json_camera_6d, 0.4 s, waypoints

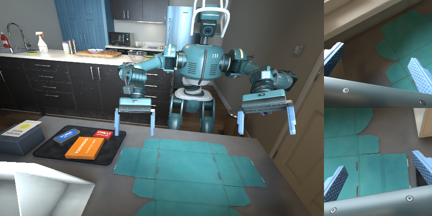R -96 86 526, -1 98 -18, -100 -2 -9, 110. L 291 61 426, -30 83 -48, -74 12 66, 110. Base. Camera 477, 5 -89 -46
{"right": {"position": [-0.096, 0.086, 0.526], "rotation": [0.097, -0.181, -0.979, -0.995, -0.023, -0.094], "gripper": 0.110}, "left": {"position": [0.291, 0.061, 0.426], "rotation": [-0.604, -0.549, -0.578, -0.740, 0.118, 0.662], "gripper": 0.110}, "base": [0.000, 0.000, 0.000]}

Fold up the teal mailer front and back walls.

{"right": {"position": [-0.096, 0.087, 0.526], "rotation": [0.097, -0.180, -0.979, -0.995, -0.023, -0.094], "gripper": 0.110}, "left": {"position": [0.316, 0.100, 0.480], "rotation": [-0.367, -0.267, -0.891, -0.899, -0.144, 0.414], "gripper": 0.110}, "base": [0.000, 0.000, 0.000]}
